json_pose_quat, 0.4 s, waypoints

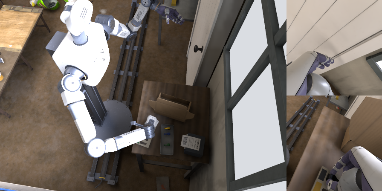R 455 -137 27, -15 1 -99, 5 100 0, 4, tips 15 34 124, 16 59 125, 7 45 63, -10 43 56, -22 42 51. L 459 406 450, 65 -73 -21, -66 -68 32, 96, tips 15 12 123, 21 -106 124, 4 -106 125, -13 -107 122, -28 -104 102. Base. Camera 637 -630 1435, -18 44 -88, 95 32 -3
{"right": {"position": [0.455, -0.137, 0.027], "rotation": [0.074, -0.025, -0.997, -0.001], "gripper": 0.004, "thumb": [0.015, 0.034, 0.124], "index": [0.016, 0.059, 0.125], "middle": [0.007, 0.045, 0.063], "ring": [-0.010, 0.043, 0.056], "little": [-0.022, 0.042, 0.051]}, "left": {"position": [0.459, 0.406, 0.450], "rotation": [0.350, 0.753, -0.194, 0.523], "gripper": 0.096, "thumb": [0.015, 0.012, 0.123], "index": [0.021, -0.106, 0.124], "middle": [0.004, -0.106, 0.125], "ring": [-0.013, -0.107, 0.122], "little": [-0.028, -0.104, 0.102]}, "base": [0.000, 0.000, 0.000]}

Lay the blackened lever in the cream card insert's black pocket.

{"right": {"position": [0.455, -0.136, 0.027], "thumb": [0.015, 0.032, 0.124], "ring": [-0.010, 0.043, 0.055], "little": [-0.021, 0.041, 0.051]}}
